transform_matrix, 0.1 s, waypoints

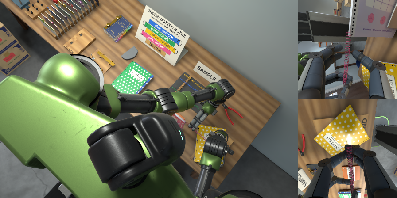R 379 -141 144, 0 1 -100, -100 2 0, 0, tips 0 0 142, 12 2 145, -12 4 145. L 384 -19 164, -94 4 -35, 35 -1 -94, 25, tips 0 22 145, 12 -20 146, -12 -20 146. Base. Camera 31 -53 1336, 26 23 -94, 65 -76 -1
right matrix: -0.017 -1.000 -0.004 0.379 -1.000 0.017 0.006 -0.141 -0.006 0.004 -1.000 0.144; gripper: 0.000; thumb: 0.000 0.000 0.142; index: 0.012 0.002 0.145; middle: -0.012 0.004 0.145
left matrix: 0.036 0.346 -0.938 0.384 0.999 -0.008 0.035 -0.019 0.005 -0.938 -0.346 0.164; gripper: 0.025; thumb: 0.000 0.022 0.145; index: 0.012 -0.020 0.146; middle: -0.012 -0.020 0.146
base: 0.000 0.000 0.000

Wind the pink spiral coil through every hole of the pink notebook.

right matrix: -0.018 -1.000 -0.006 0.378 -1.000 0.018 0.006 -0.141 -0.006 0.006 -1.000 0.144; thumb: 0.000 0.017 0.132; index: 0.012 -0.014 0.137; middle: -0.012 -0.010 0.137
left matrix: 0.029 0.350 -0.936 0.384 1.000 -0.004 0.030 -0.019 0.007 -0.937 -0.350 0.163; index: 0.012 -0.021 0.146; middle: -0.012 -0.021 0.146
